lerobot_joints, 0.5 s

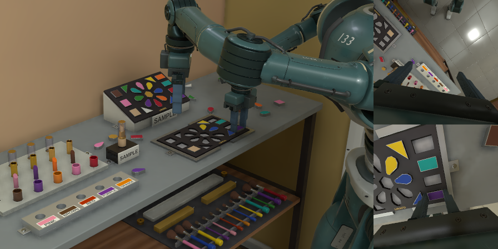R joints -4 80 -25 112 -112 68 66, 315 -418 862, 1 0 -100, -61 -79 0, 37. L joints 102 14 -92 82 -78 92 -112, 481 17 1125, 0 0 -100, 0 100 0, 110. Torso joints 478. Base. Camera 400 1348 1672, 4 -91 -42, -100 -6 3
{"right_j1.pos": -4.2, "right_j2.pos": 80.0, "right_j3.pos": -24.8, "right_j4.pos": 112.4, "right_j5.pos": -111.8, "right_j6.pos": 67.6, "right_j7.pos": 66.4, "right_grip.pos": 33, "left_j1.pos": 102.1, "left_j2.pos": 14.3, "left_j3.pos": -92.3, "left_j4.pos": 82.0, "left_j5.pos": -78.5, "left_j6.pos": 92.3, "left_j7.pos": -112.2, "left_grip.pos": 100, "t1.pos": 478.5, "forward.pos": 0.0, "left.pos": 0.0, "turn_left.pos": 0.0}

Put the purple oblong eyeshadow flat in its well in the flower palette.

{"right_j1.pos": -4.2, "right_j2.pos": 79.9, "right_j3.pos": -24.8, "right_j4.pos": 112.3, "right_j5.pos": -111.9, "right_j6.pos": 67.6, "right_j7.pos": 66.4, "right_grip.pos": 47, "left_j1.pos": 102.1, "left_j2.pos": 14.3, "left_j3.pos": -92.3, "left_j4.pos": 82.0, "left_j5.pos": -78.5, "left_j6.pos": 92.3, "left_j7.pos": -112.2, "left_grip.pos": 100, "t1.pos": 478.5, "forward.pos": 0.2, "left.pos": 0.1, "turn_left.pos": 0.0}
